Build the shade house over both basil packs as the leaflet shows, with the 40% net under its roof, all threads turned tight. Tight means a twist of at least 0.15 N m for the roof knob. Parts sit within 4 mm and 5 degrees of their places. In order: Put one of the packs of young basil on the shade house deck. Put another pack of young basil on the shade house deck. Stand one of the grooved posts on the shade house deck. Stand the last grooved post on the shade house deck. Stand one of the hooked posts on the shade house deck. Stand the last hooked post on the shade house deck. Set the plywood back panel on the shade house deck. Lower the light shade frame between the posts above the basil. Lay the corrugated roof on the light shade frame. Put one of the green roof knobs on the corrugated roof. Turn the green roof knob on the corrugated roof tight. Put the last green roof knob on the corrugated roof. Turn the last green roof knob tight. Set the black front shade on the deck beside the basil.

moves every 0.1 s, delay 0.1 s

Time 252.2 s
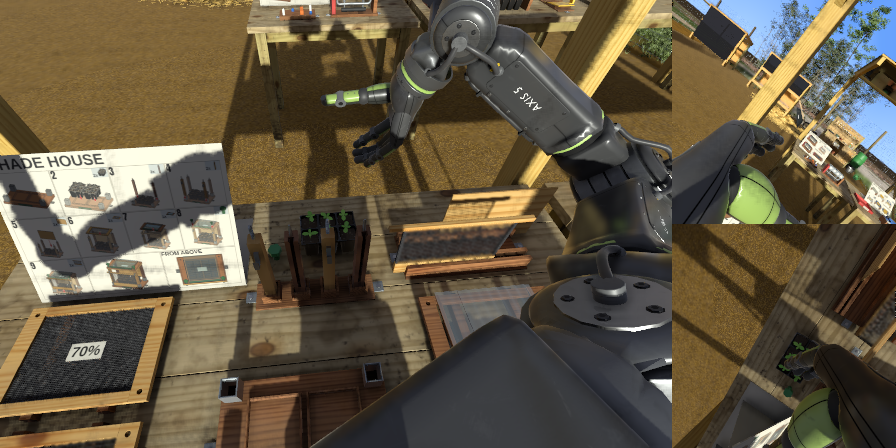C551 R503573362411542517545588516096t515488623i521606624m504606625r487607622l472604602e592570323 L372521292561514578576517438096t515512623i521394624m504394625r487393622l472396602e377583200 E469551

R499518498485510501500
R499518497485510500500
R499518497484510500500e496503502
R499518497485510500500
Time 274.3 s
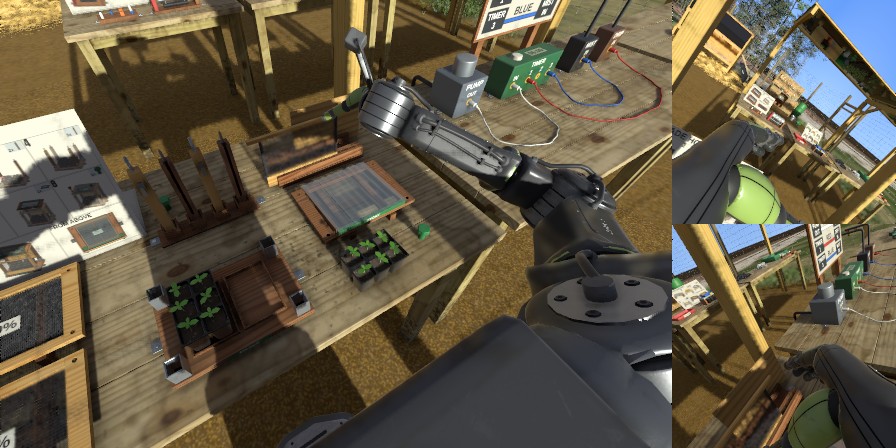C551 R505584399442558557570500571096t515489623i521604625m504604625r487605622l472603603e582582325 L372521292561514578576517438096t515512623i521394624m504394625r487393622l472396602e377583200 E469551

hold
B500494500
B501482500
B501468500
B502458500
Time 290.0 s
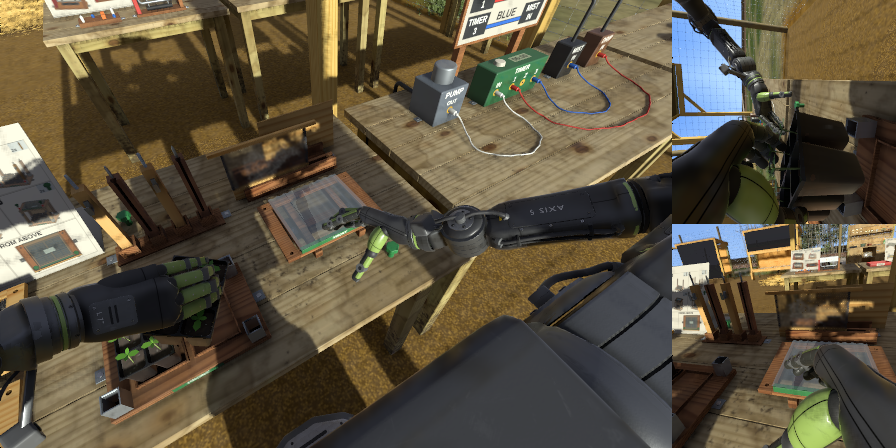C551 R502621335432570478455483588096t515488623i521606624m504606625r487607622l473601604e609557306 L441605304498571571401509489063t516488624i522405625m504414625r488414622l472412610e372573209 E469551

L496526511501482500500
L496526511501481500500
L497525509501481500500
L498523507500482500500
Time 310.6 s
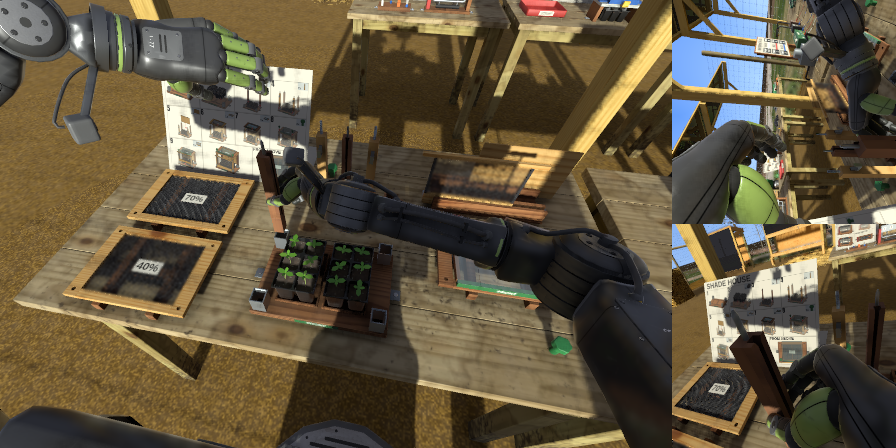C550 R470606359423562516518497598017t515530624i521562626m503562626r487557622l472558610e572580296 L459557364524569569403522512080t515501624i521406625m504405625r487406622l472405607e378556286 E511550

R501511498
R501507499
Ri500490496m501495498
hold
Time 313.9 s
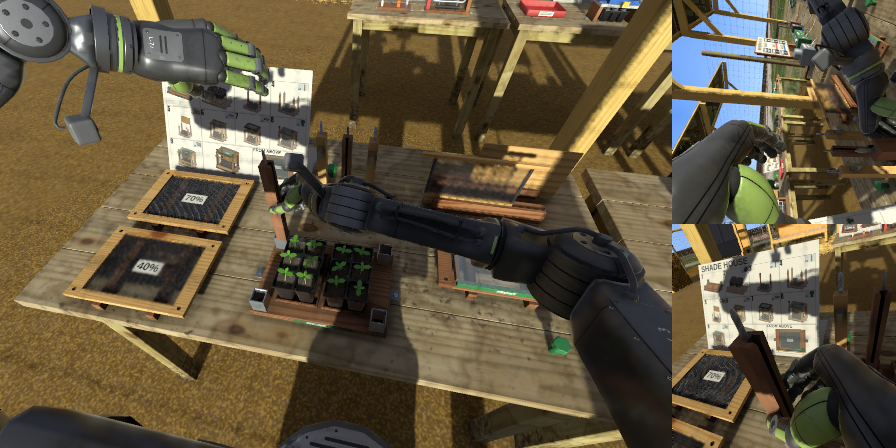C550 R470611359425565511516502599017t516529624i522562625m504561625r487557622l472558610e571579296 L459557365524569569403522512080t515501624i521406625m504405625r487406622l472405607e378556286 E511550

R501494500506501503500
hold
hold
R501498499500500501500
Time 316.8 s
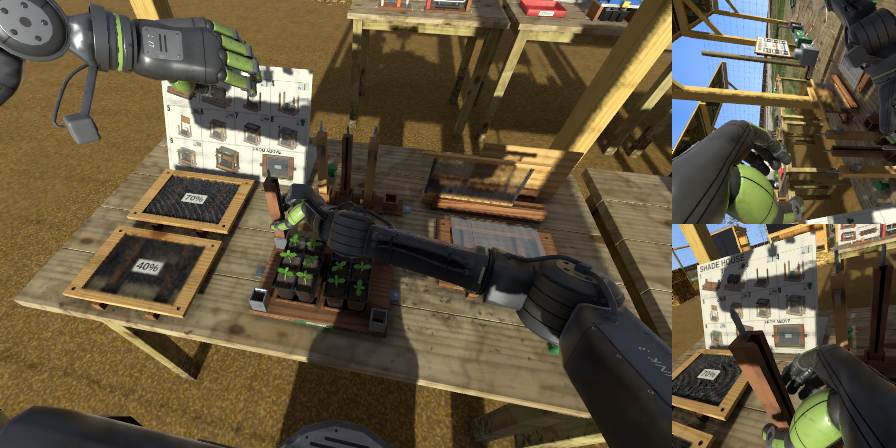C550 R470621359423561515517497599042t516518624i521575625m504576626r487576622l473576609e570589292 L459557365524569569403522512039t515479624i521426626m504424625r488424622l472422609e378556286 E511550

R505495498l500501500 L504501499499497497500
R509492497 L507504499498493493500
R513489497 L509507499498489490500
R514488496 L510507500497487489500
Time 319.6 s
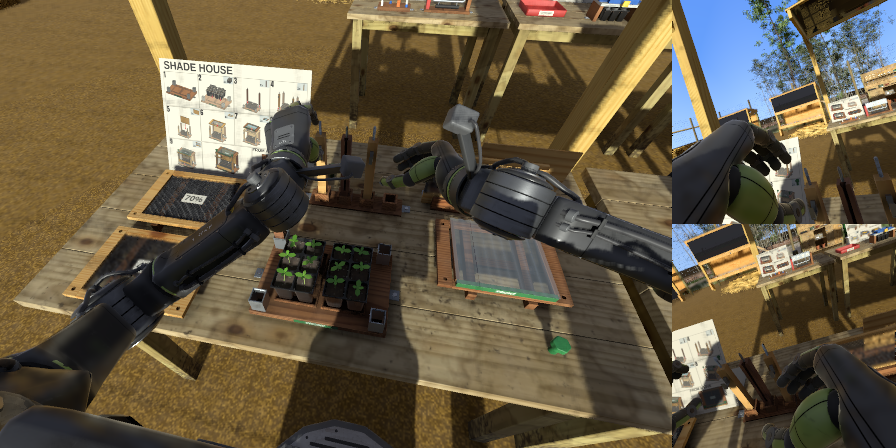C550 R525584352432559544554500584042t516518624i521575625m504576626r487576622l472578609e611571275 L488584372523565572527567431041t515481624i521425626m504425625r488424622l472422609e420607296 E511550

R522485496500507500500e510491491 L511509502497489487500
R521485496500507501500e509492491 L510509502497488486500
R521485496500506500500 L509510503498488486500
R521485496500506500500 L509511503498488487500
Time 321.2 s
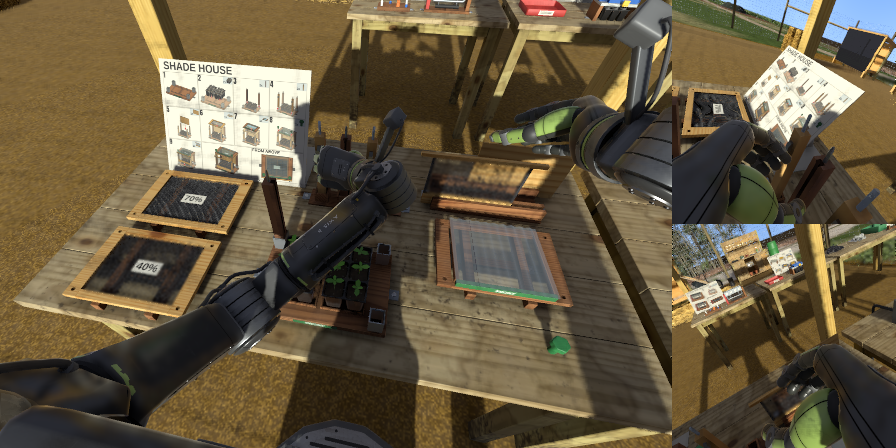C550 R563561346453558567582500558042t516518624i521575625m504576626r487576622l472578609e624557259 L502606384515558580597505478041t515481624i521425626m504425625r488424622l472422609e463609297 E511550

R503496498 L499504504e503493507
hold
L499499499500500499500
R499499499
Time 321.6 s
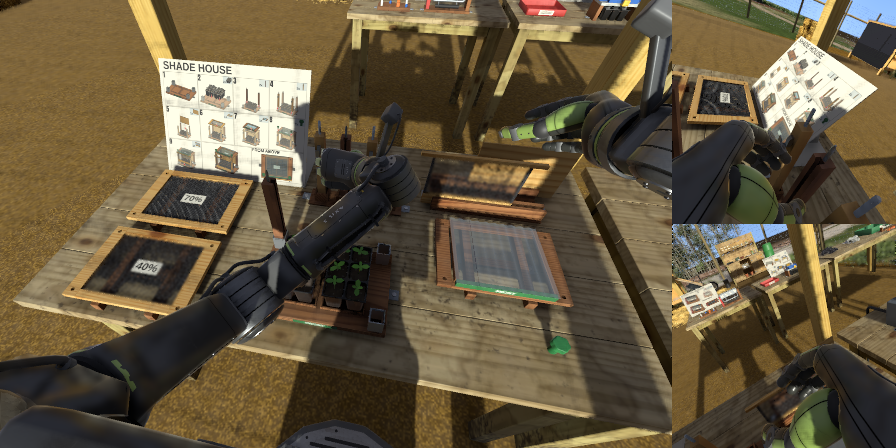C550 R564559345454558568583500556042t516518624i521575625m504576626r487576622l472578609e624556258 L502608386514558580599500483041t515481624i521425626m504425625r488424622l472422609e464606300 E511550

L499499499500500500500
hold
hold
R497499499 L497498499
hold
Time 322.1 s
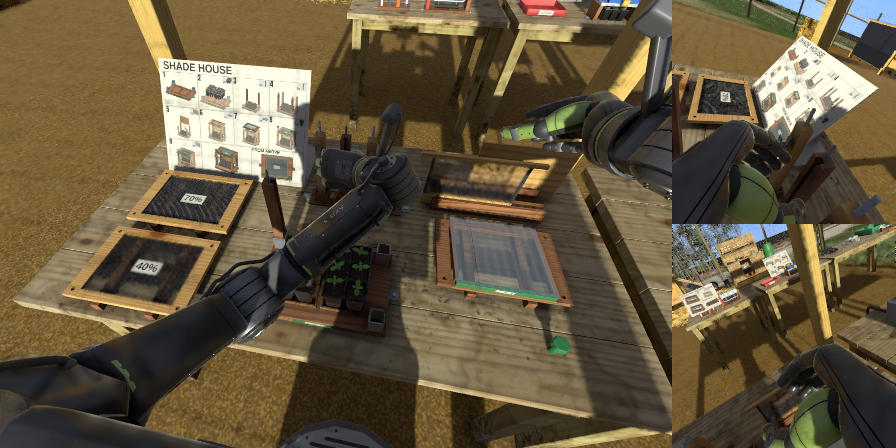C550 R565559345454558568583500556042t516518624i521575625m504576626r487576622l472578609e624556257 L502608386514558580599499483041t515481624i521425626m504425625r488424622l472422609e465606300 E511550

R497498499
hold
hold
hold
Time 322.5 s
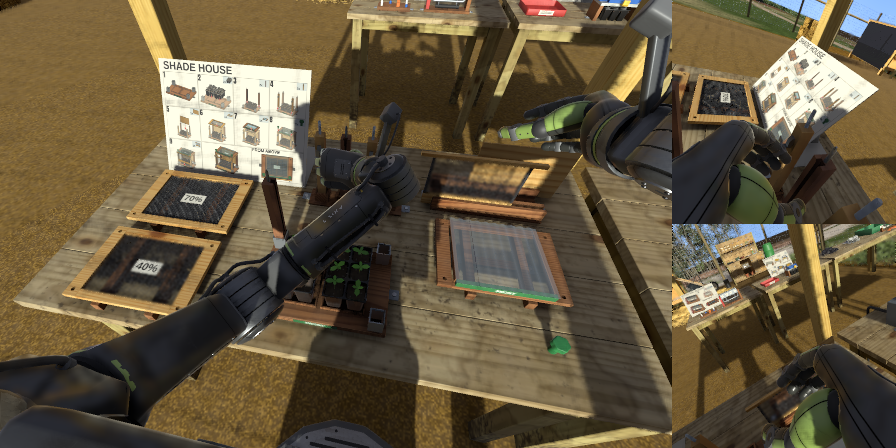C550 R564559345454558567583500556042t516518624i521575625m504576626r487576622l472578609e624556258 L502608386514558580599499483041t515481624i521425626m504425625r488424622l472422609e464606300 E511550

L498505506e497495505
L497512512e495491510
L498514516e496489512
L500512516e499488512
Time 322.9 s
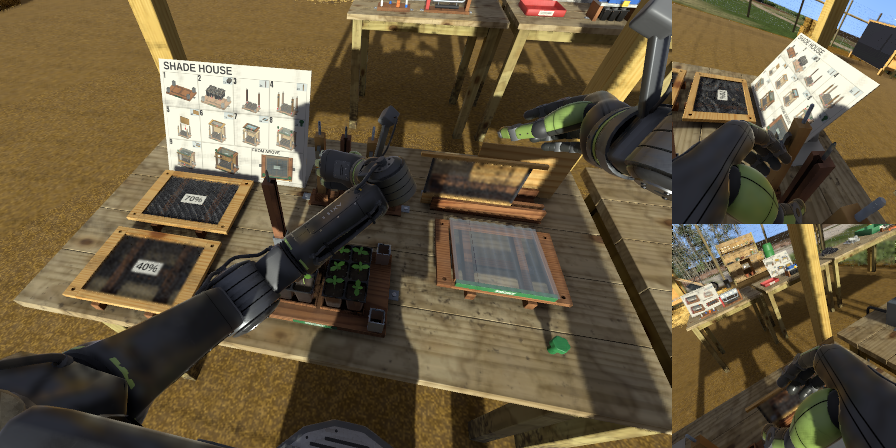C550 R564559345454558568583500556042t516518624i521575625m504576626r487576622l472578609e624556258 L501612390514558580599499483041t515481624i521425626m504425625r488424622l472422609e463604301 E511550

L501510515e501487511
L501508512e502487510
L500504506e501491506
R498499499 Le501496503
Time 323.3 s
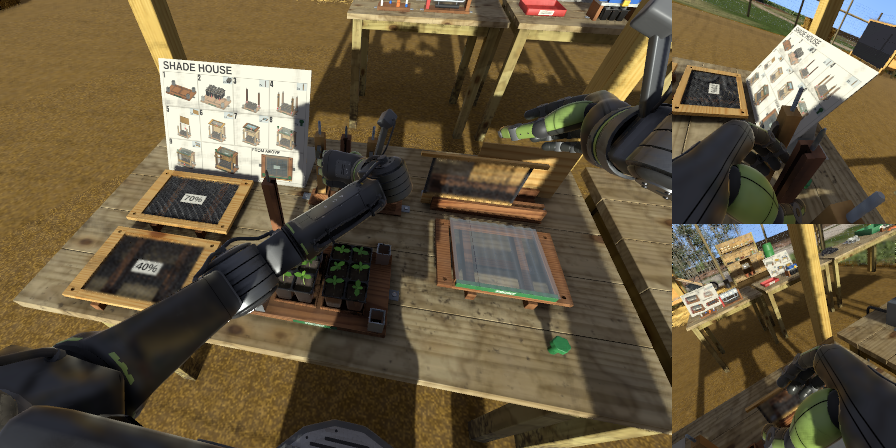C550 R564559345454558568583500556042t516518624i521575625m504576626r487576622l472578609e624556258 L502616396514558580599499483041t515481624i521425626m504425625r488424622l472422609e463599306 E511550

L498499499
hold
hold
Lt500495500i500507499m500506500r500506500l500507500
Lt500489500i500513499m500512500r500512500l500513500
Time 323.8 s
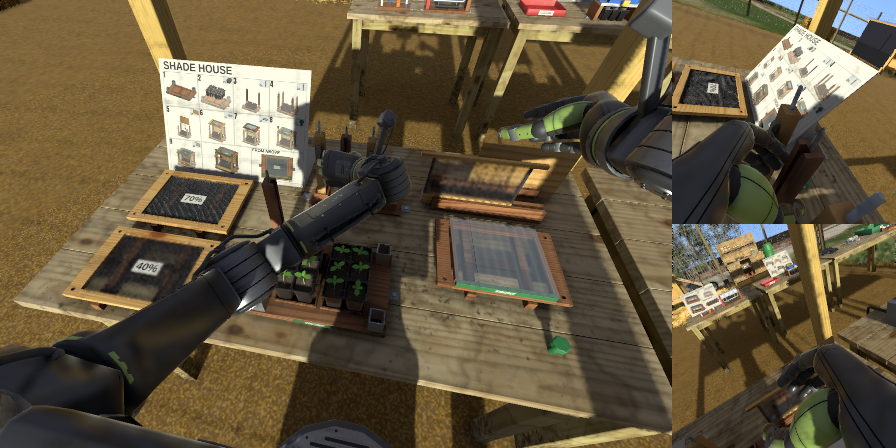C550 R564559345454558567583500556042t516518624i521575625m504576626r487576622l472578609e624556258 L502616396514558580599499483041t515481624i521425626m504425625r488424622l472422609e462598306 E511550

Lt500489500i500513500m500512500r500512500l500513500
Lt500490500i500511500m500512500r500512500l500511500
Lt500491500i500505500m500505500r500506500l500505500
Lt500499499i500502499m500500499r500505500l500504500
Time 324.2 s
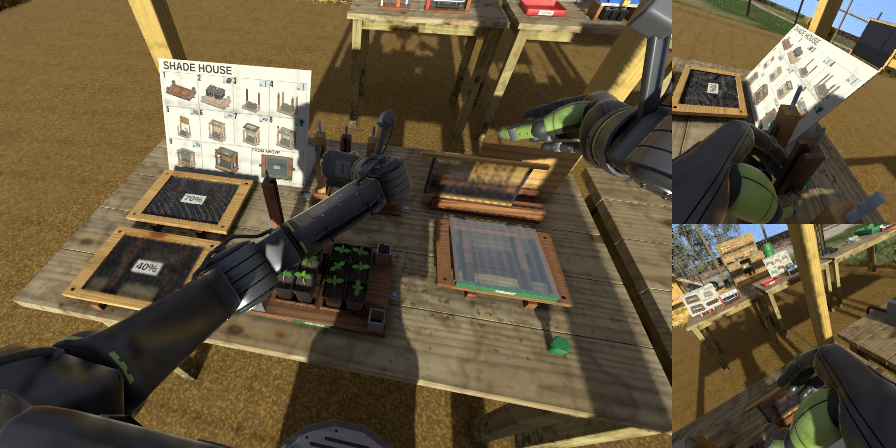C550 R564559345454558567583500556042t516518624i521575625m504576626r487576622l472578609e624556258 L502616396514558580599499483019t515472625i521438626m504437626r487438622l472437609e462598306 E511550

Lt501492497i500504498m500500498
Lt501487495i499508497m500503498
Lt501485496
Lt501485496i499509497m500505499r500504498l500501500
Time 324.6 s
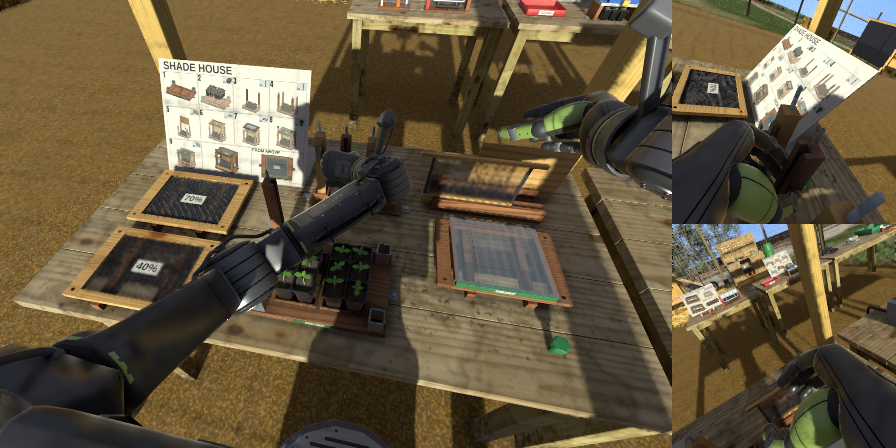C550 R564559345454558567583500556042t516518624i521575625m504576626r487576622l472578609e624556258 L502616396514558580599499483018t515471624i521438625m504437625r487442622l472441609e462598306 E511550

L499497499t501486496
L499488499i500510497
L499478499r501503499
L499474499500500500500
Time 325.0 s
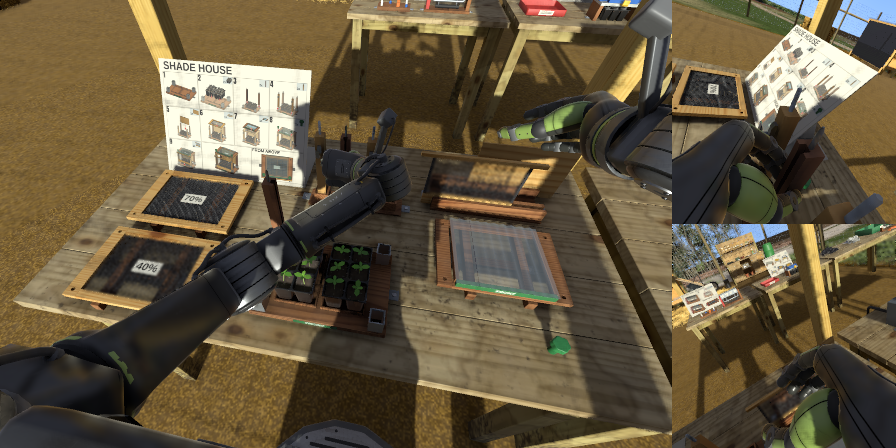C550 R564559345454558567583500556042t516518624i521575625m504576626r487576622l472578609e624556258 L502615396514558580599499483017t515471624i521439625m504438625r487443622l472442609e462598307 E511550

L498477499
L499486499
L499494499
hold
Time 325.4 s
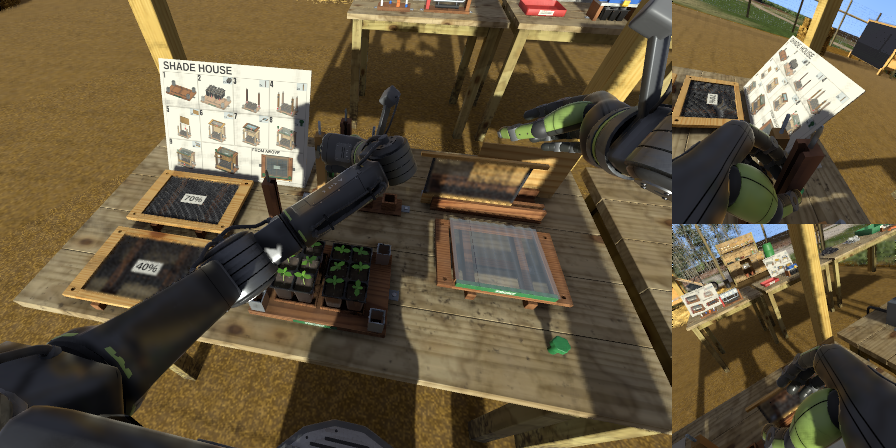C550 R564559345454558568583500556042t516518624i521575625m504576626r487576622l472578609e624556258 L502606396514558580599499483017t516471624i521439625m504438625r488443622l472442609e462596309 E511550

hold
L498496490500505500500
L497493479500510500500
L496495468500515500500
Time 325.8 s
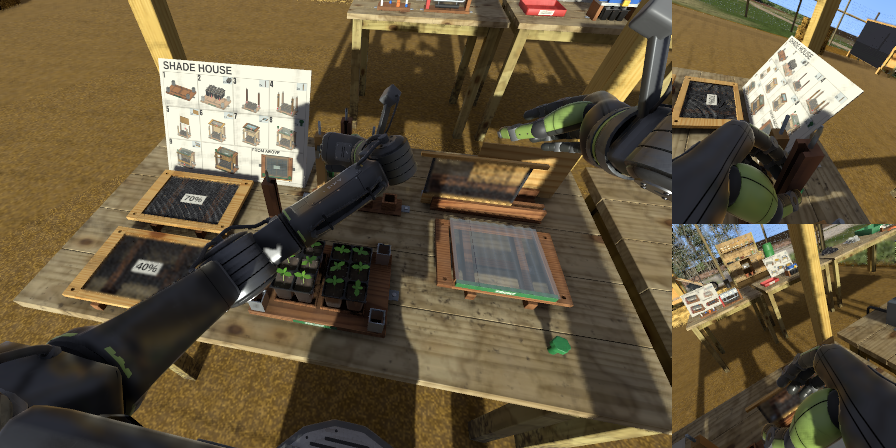C550 R564559345454558567583500556042t516518624i521575625m504576626r487576622l472578609e624556258 L502605395516558579598499480017t516471624i521439625m504438625r488443622l472442609e461597308 E511550

L498497461500517500500e464520489
L501498460500518500500e466516489
L505498464500519500500e471512490
L508497470500519501500
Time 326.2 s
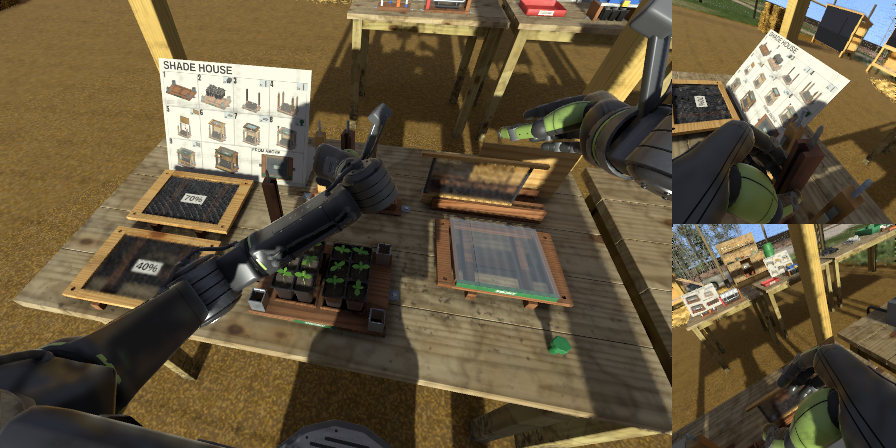C550 R564559345454558567583500556042t516518624i521575625m504576626r487576622l472578609e624556258 L503603380535558573590499457017t516471624i521439625m504438625r488443622l472442609e447605304 E511550

L510495475501519501500
L511493478501519500500
L511494481500519500500
L511494484500519500500e482496500
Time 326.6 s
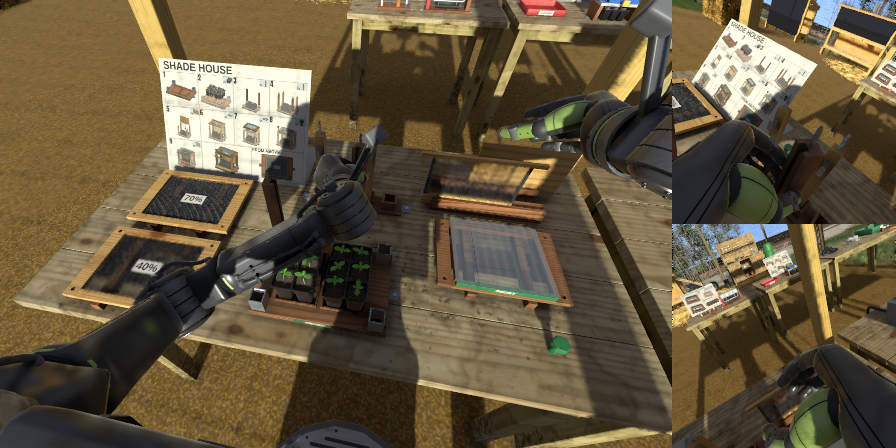C550 R564559345454558567583500556042t516518624i521575625m504576626r487576622l472578609e624556258 L508601368554558561575501434017t516471624i521439625m504438625r488443622l472442609e437608300 E511550

L511494486500519500500e482494502
L511494487500519500500e483494501
L511496488500519500500e484494501
R499499499 L509497488500518500500e483494501
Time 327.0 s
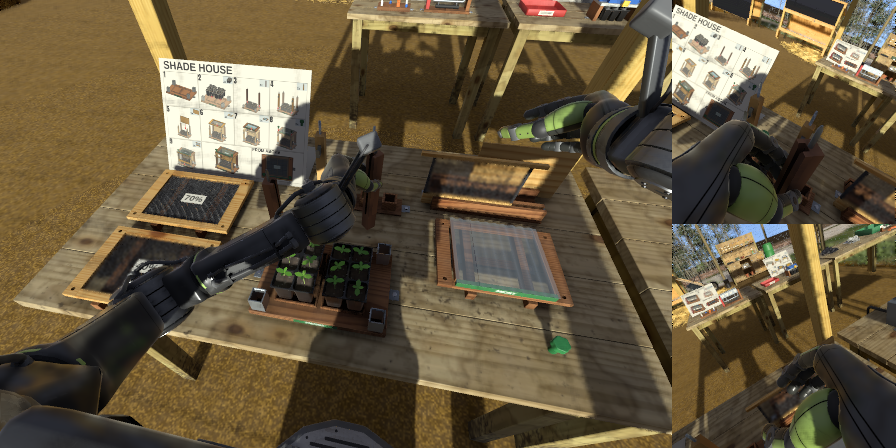C550 R564559345454558567583500556042t516518624i521575625m504576626r487576622l472578609e624556258 L514599361569558544553501415017t516471624i521439625m504438625r488443622l472442609e429606300 E511550

L508498488500518500500e482493501
L507499488500519500500
L506501488500519500500
L504502489500519500500
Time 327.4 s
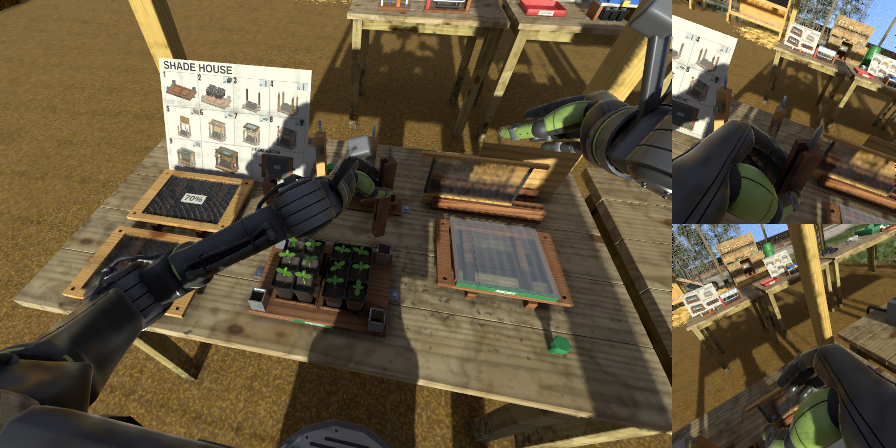C550 R564559345454558567583500556042t516518624i521575625m504576626r487576622l472578609e624556258 L519599356578558523527501404017t516471624i521439625m504438625r488443622l472442609e422603301 E511550

L503502491500519500500t499485496
L502502492500518500500
L501502493500518500500
L501502495500515500500e487482506
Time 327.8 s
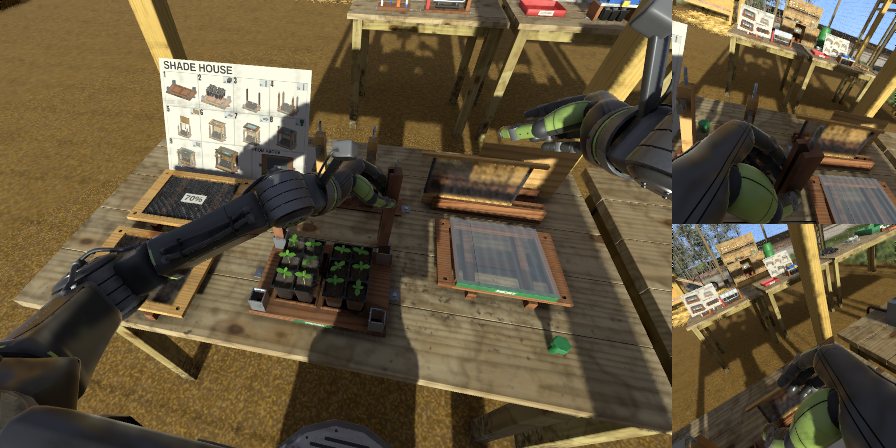C550 R564559345454558567583500556042t516518624i521575625m504576626r487576622l472578609e624556258 L522600351581558501500502400017t515471624i521439625m504438625r488443622l472442609e415598301 E511550

L500500497501511500500e491485506
L499499498500506500500
L499499499500502500500
hold
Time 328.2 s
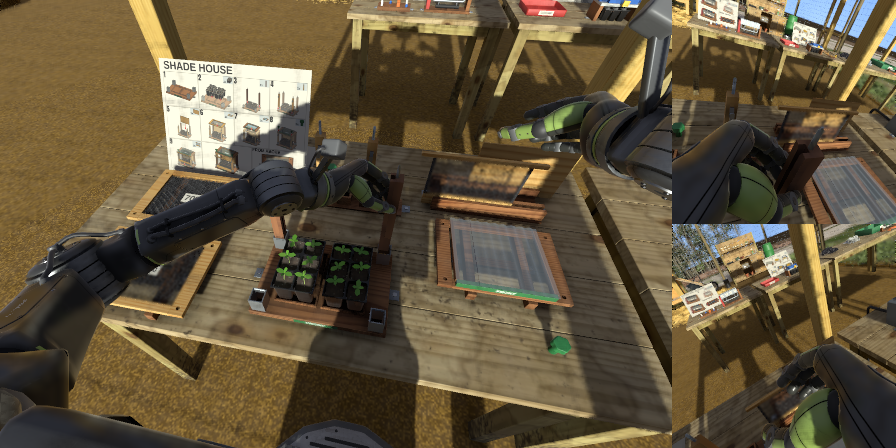C550 R564559345454558567583500556042t516518624i521575625m504576626r487576622l472578609e625556258 L522600349580558487482502402017t515471624i521439625m504438625r488443622l472442609e410593303 E511550

hold
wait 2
L500499499
L500499498
hold
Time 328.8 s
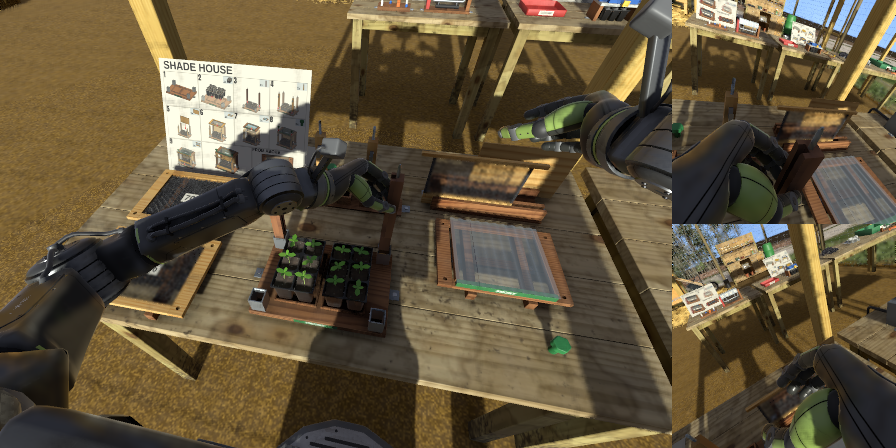C550 R564559345454558567583500556042t516518624i521575625m504576626r487576622l472578609e624556258 L522600349580558487482502402017t515471624i521439625m504438625r488443622l472442609e411593303 E511550

hold
hold
L501503500499499500500
L502508500498499500500
L501510500
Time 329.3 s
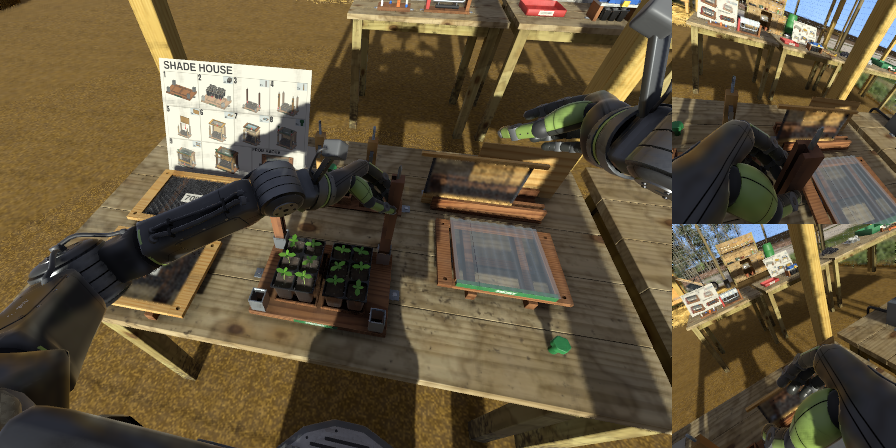C550 R564559345454558567583500556042t516518624i521575625m504576626r487576622l472578609e625556258 L523602349580558487483501401017t515471624i521439625m504438625r488443622l472442609e411593303 E511550

L500511499
L499515499
L499518499
L499515499
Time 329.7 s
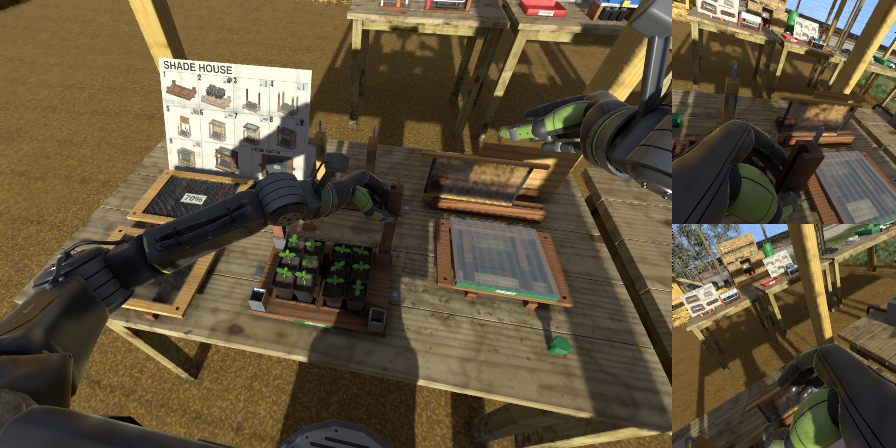C550 R564559345454558567583500556042t516518624i521575625m504576626r487576622l472578609e624556258 L523608349580558487483500401017t515471624i521439625m504438625r488443622l472442609e411596302 E511550

L499512499
L500506499
hold
hold
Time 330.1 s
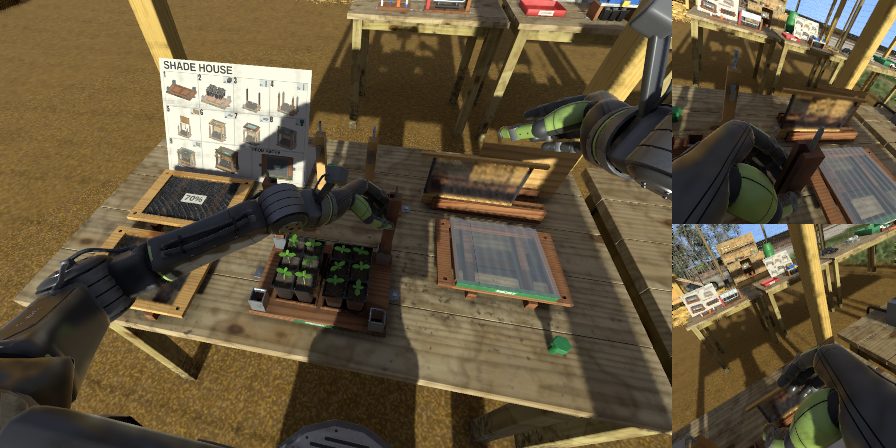C550 R564559345454558568583500556042t516518624i521575625m504576626r487576622l472578609e624556258 L523612349580558487483501401017t515471624i521439625m504438625r488443622l472442609e412598300 E511550

Lt501488497i500506498m501503499r500502499
Lt500496499i500502499m500501499r500501500
Lt500501500i500499500m500499500r500499500l500499500
Lt499503500i500497500m499497500r500496500l500496500
Lt500505500i500495500m500495500r500494500l500494500
Lt500512500i500487500m500487500r500482500l500484500
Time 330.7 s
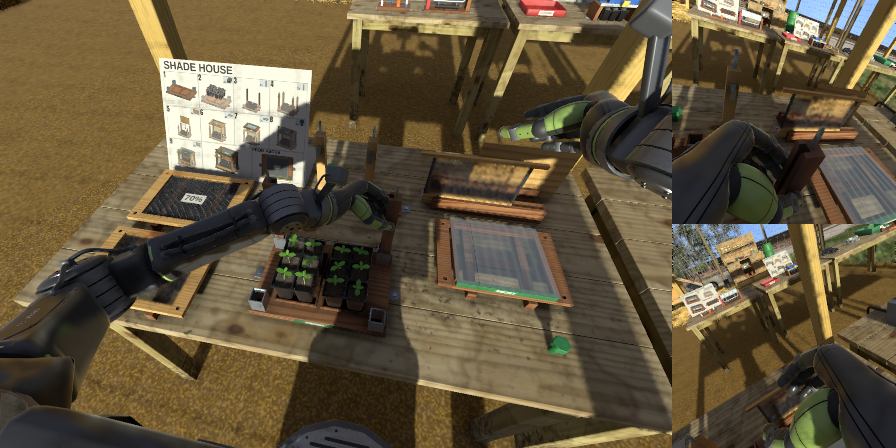C550 R564559345454558567583500556042t516518624i521575625m504576626r487576622l472578609e624556258 L523612349580558487483501401021t515473624i521437625m504437625r488442622l472440609e412598300 E511550

L499499499t500508500m500489500
Lt500504500i500493500r500490500l501489500
hold
hold
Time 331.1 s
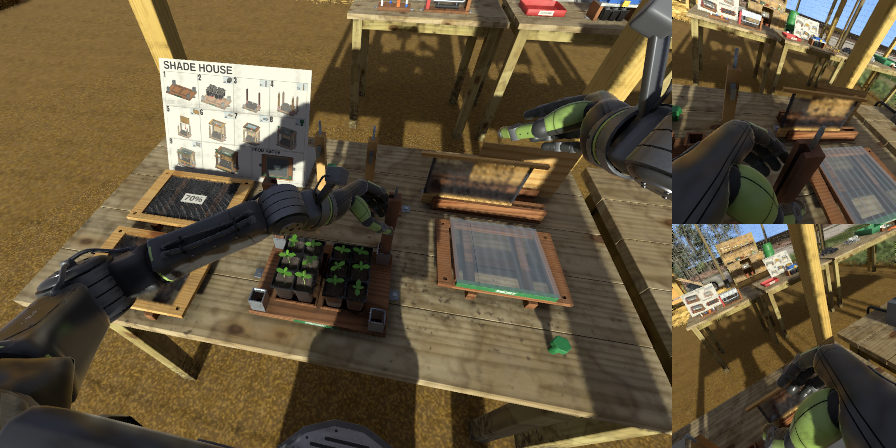C550 R564559345454558567583500556042t516518624i521575625m504576626r487576622l472578609e624556258 L523613349580558487483501401042t515482624i521425625m504425625r487425622l472425609e412598300 E511550

L498497499l500499500
L489491501
L478484503
L471479504500499501500
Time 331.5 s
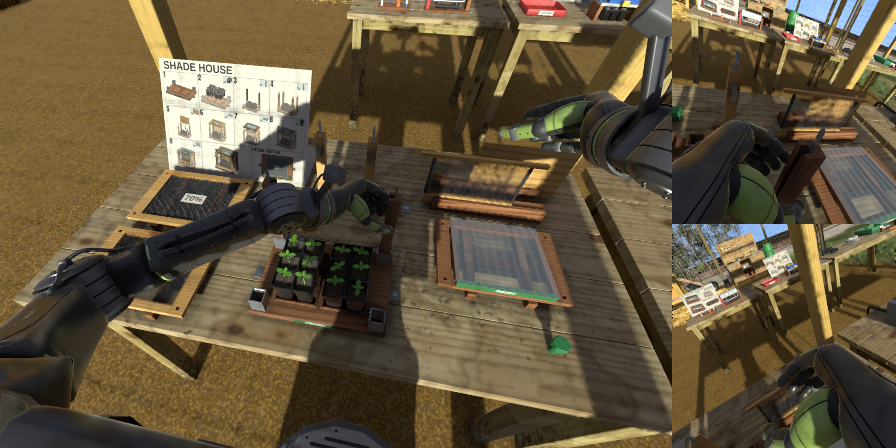C550 R564559345454558567583500556042t516518624i521575625m504576626r487576622l472578609e624556258 L521611349580558487483501401042t515482624i521425625m504424625r487424622l473422609e410597300 E511550

L469476506501500504500
L468474513503500509500e481467507
L468473520504499514500
L467474527503499515500
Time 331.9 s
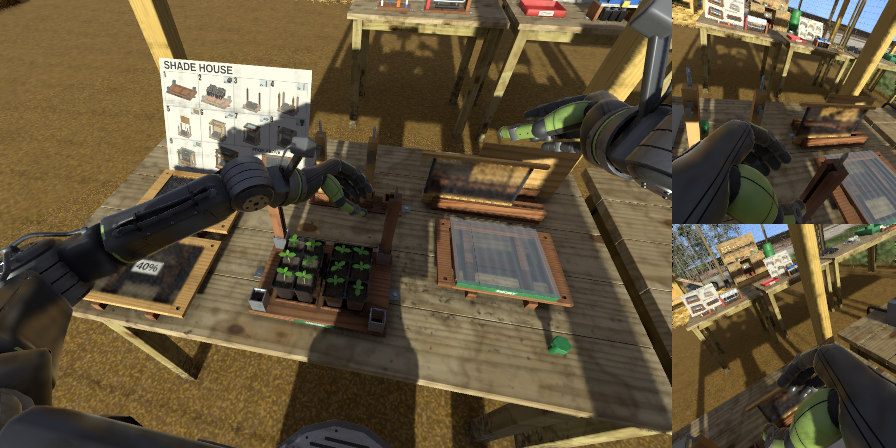C550 R564559345454558568583500556042t516518624i521575625m504576626r487576622l472578609e625556258 L509602353576564488484502401042t515482624i521425625m504424625r487424622l473422609e401587300 E511550

L467476533502500513500
L467480536502500511500
L467485538502500509500
L466492539502500506500
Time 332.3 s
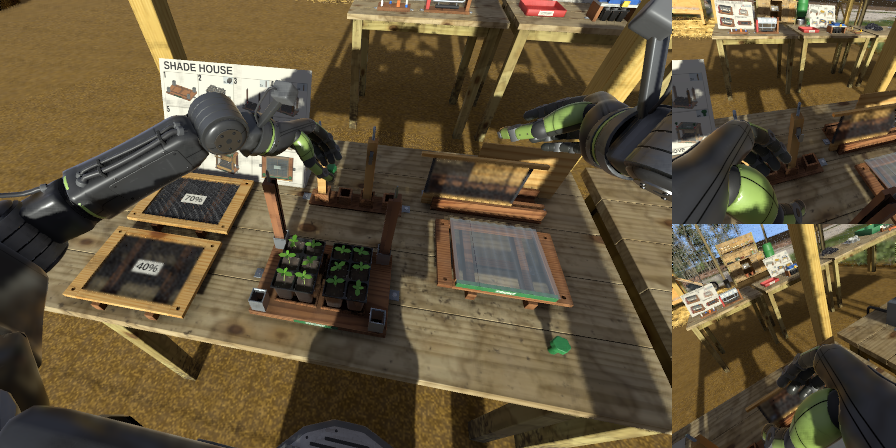C550 R564560345454558567583500556042t516518624i521575625m504576626r487576622l472578609e625556258 L494593367562578491484502401042t515482624i521425625m504424625r487424622l473422609e398575304 E511550

L466498539501500504500
L468507539
L473516539499500498500
L484526539498500494500
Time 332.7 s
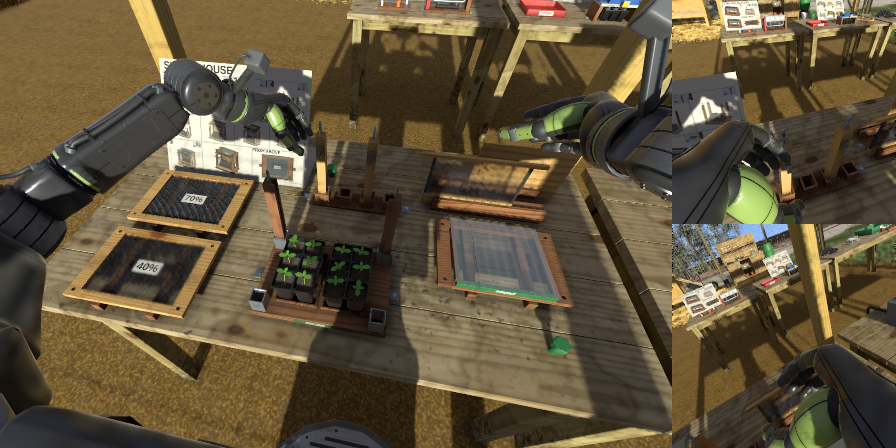C550 R564560345454558567583500556042t516518624i521575625m504576626r487576622l472578609e625556258 L479592384557582492483502401042t515482624i521425625m504424625r487424622l473422609e400572307 E511550

L496531537497500490500
L508528529497500490500
L513518521498500492500
L510508511499500495500
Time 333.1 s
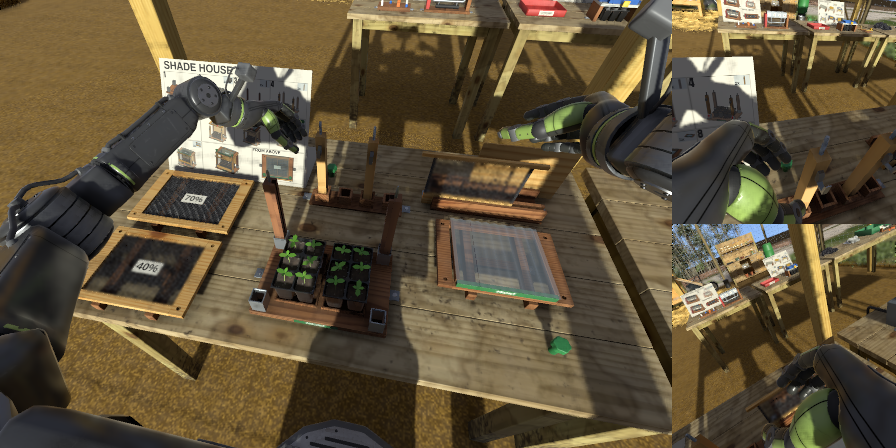C550 R564560345454558567583500556042t516518624i521575625m504576626r487576622l472578609e625556257 L477605400567574487483499402042t515482624i521425625m504424625r487424622l473422609e412577312 E511550

L504501502
hold
hold
L505506497501500501500
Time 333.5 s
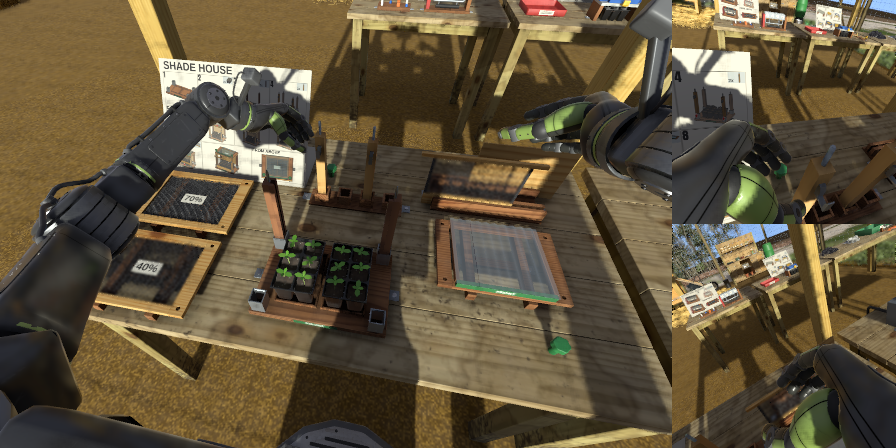C550 R564559345454558568583500556042t516518624i521575625m504576626r487576622l472578609e625556257 L479607403570570486482499402042t515482624i521425625m504424625r487424622l473422609e416578313 E511550

L512512495
L515513494
L514512495
L512511496
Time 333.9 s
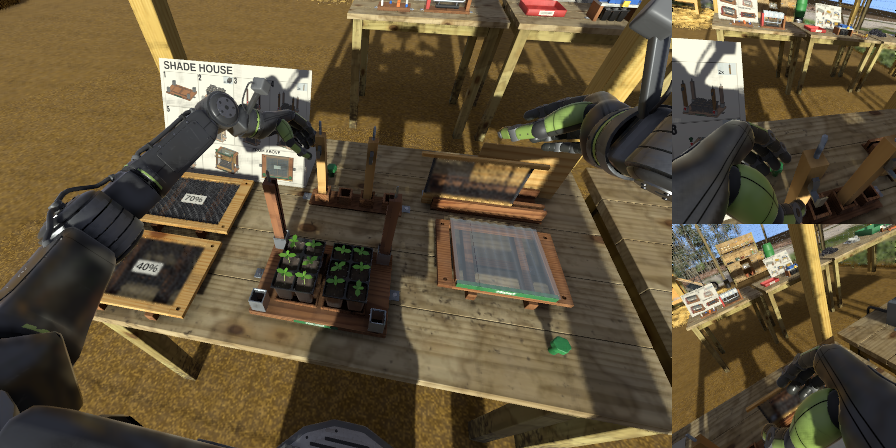C550 R564560345454558567583500556042t516518624i521575625m504576626r487576622l472578609e625556257 L483611401569571487482499402042t515482624i521425625m504424625r487424622l473422609e418581313 E511550

L511511496
hold
L502501499
hold
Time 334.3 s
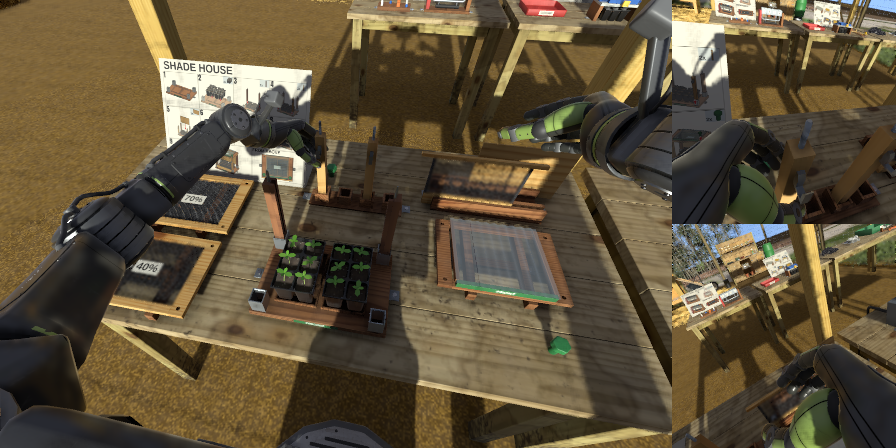C550 R564560345454558567583500556042t516518624i521575625m504576626r487576622l472578609e625556258 L488616400569571487482499402042t515482624i521425625m504424625r487424622l473422609e420583313 E511550

hold
L499498498
hold
Lt500488500i500512500m500512500r500513500l500511500
hold
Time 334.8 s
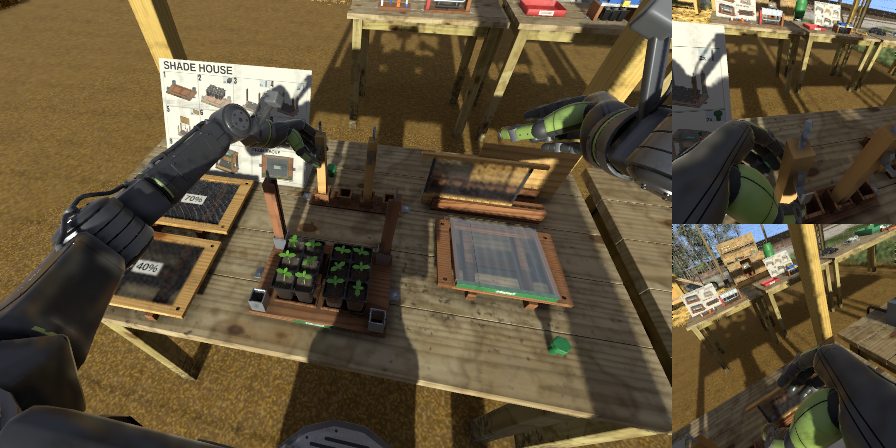C550 R564559345454558567583500556042t516518624i521575625m504576626r487576622l472578609e625556258 L488616400569571487482499402042t515482624i521425625m504424625r487424622l473422609e420583313 E511550

Lt500488500i500513500m501512500r500513499l500511500
Lt500490500i500506500
Lt500501500i499502500m500501500r500505500l500506500
Lt500495498i499504498m500501499l500505500
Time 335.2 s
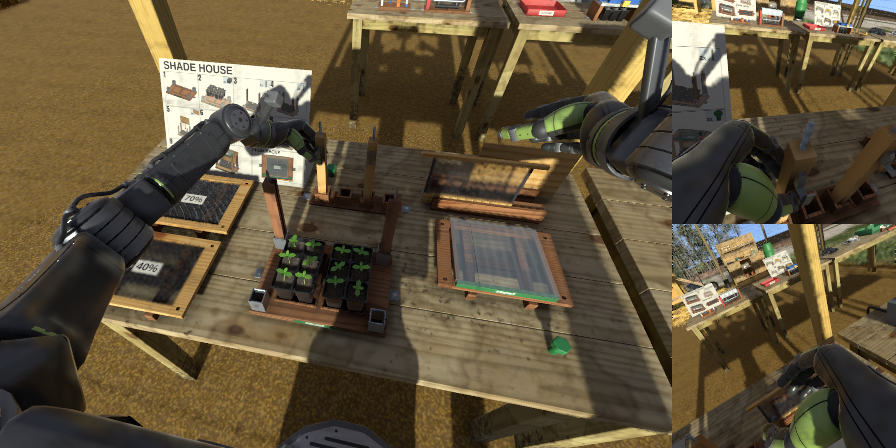C550 R564560345454558567583500556042t516518624i521575625m504576626r487576622l472578609e625556258 L488616400569571487482499402019t515471625i522437626m504437626r487440621l472435609e420583313 E511550

Lt501489496i499507497m500503498
Lt502484494i500508497m500504498
Lt502485495
Lt501485496i500510498m500505499r500501500l500501500
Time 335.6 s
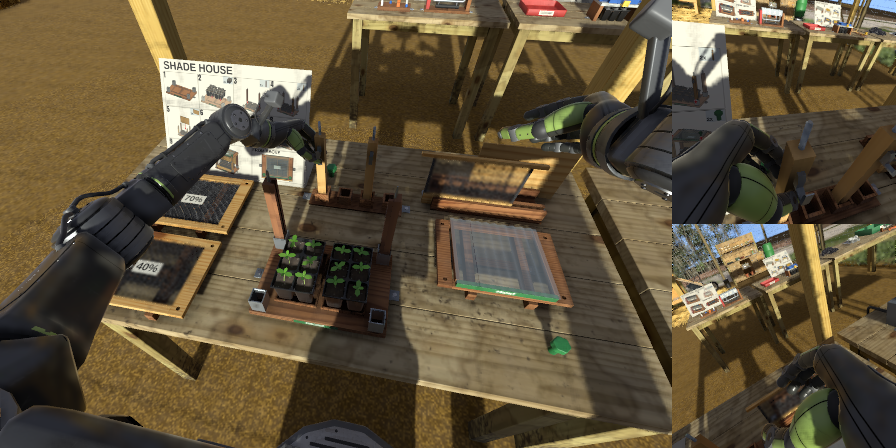C550 R564560345454558567583500556042t516518624i521575625m504576626r487576622l472578609e625556258 L487616400569571487482499402018t515470624i521437625m504437625r487442622l472440609e420583313 E511550

L500493499t501486496i499510497e499495501
L500483499m500506498e497490503
L499475499
L500474498
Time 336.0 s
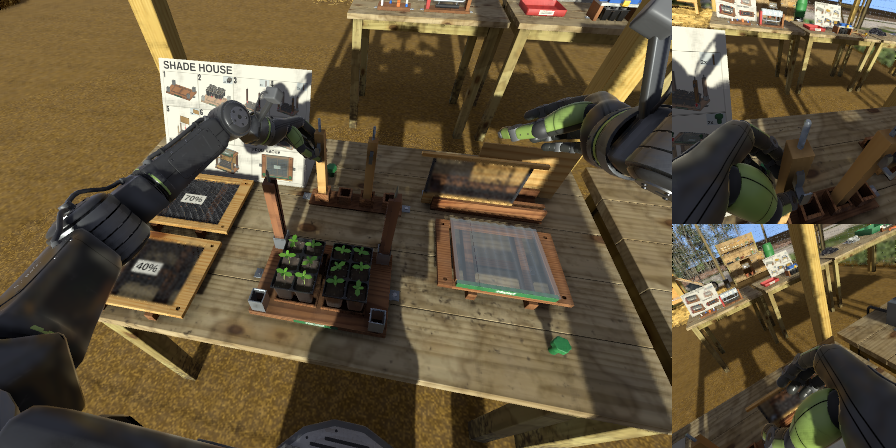C550 R564559345454558567583500556042t516518624i521575625m504576626r487576622l472578609e625556257 L488613401569571487483499402017t515469624i521438626m504437626r487443622l472441609e418581313 E511550

L500480498
L500490498
L499497499
hold
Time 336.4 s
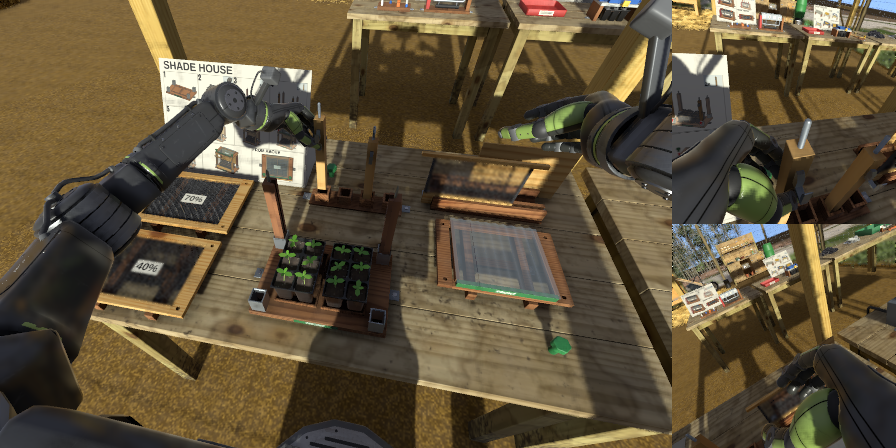C550 R564559345454558568583500556042t516518624i521575625m504576626r487576622l472578609e625556258 L488605400569571487482499402017t515469624i521438625m504437625r487443622l472441609e417578314 E511550

hold
L492490490
L482483481
L470484472501499500500
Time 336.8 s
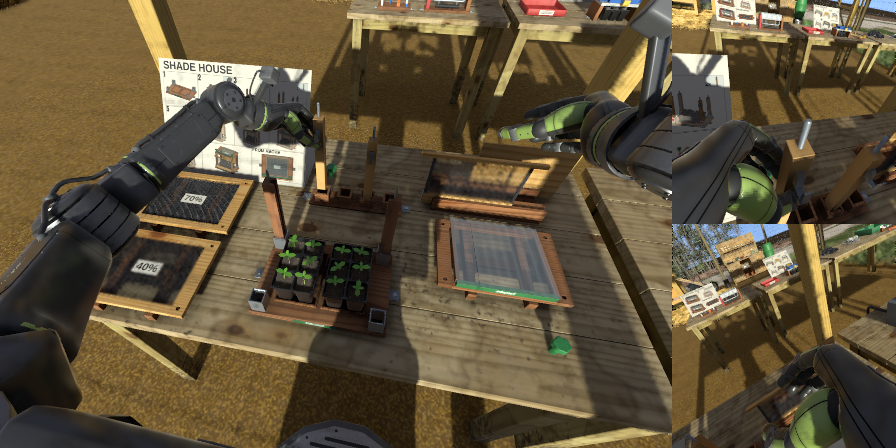C550 R564559345454558567583500556042t516518624i521575625m504576626r487576622l472578609e624556257 L486604399569571487482499402017t515469624i521438625m504437625r487443622l472441609e415578313 E511550

L463488465
L460491463
L460492462
L462494461e460489464
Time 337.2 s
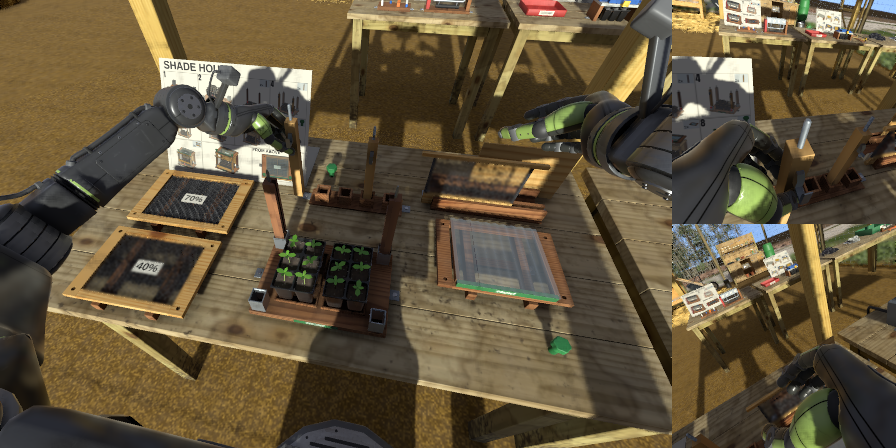C550 R564559345454558568583500556042t516518624i521575625m504576626r487576622l472578609e625556258 L472598386569572489484501401017t515469624i521438625m504437625r487443622l472441609e397577302 E511550

L465494459e462484462
L469495455
L475496452500500499500
L484499448
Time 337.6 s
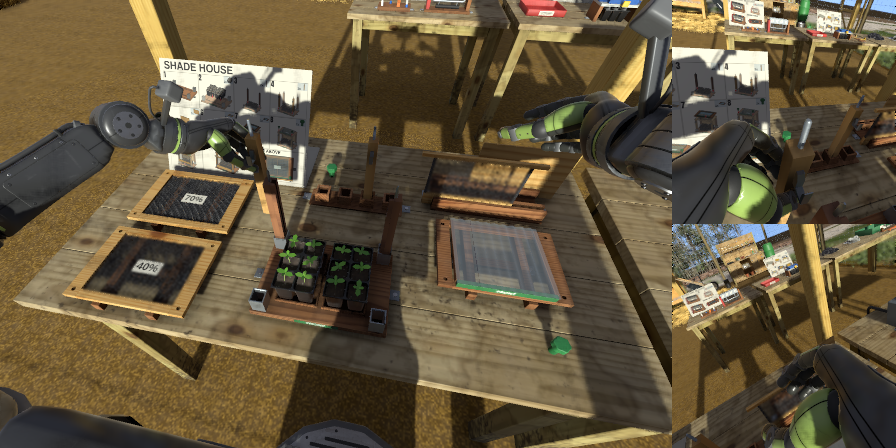C550 R564559345454558567583500556042t516518624i521575625m504576626r487576622l472578609e625556258 L457596369569572489484501401017t515469624i521438625m504437625r487443622l472441609e380570285 E511550

L493501446
L501503446
L506504446
L509505447500500500500
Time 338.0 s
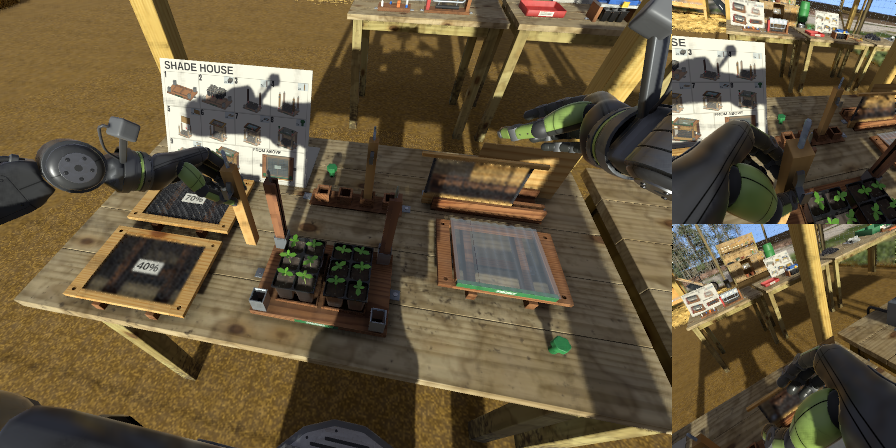C550 R564559346454558567583500556042t516518624i521575625m504576626r487576622l472578609e625556258 L453596346569572490484501401017t515469624i521438625m504437625r487443622l472441609e370555267 E511550

L511506449
L511505456e500476483
L509504467500500499500
L506502482
